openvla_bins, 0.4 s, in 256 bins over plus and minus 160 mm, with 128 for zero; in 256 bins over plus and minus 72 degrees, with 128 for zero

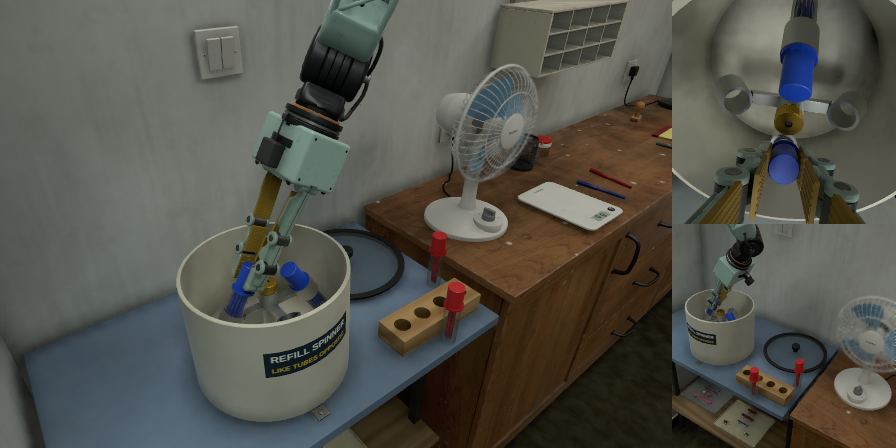R -134 74 726, -40 90 19, 61 41 -67, 29. Camera 658, 0 -85 -52

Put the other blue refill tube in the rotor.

117 153 133 128 128 128 0
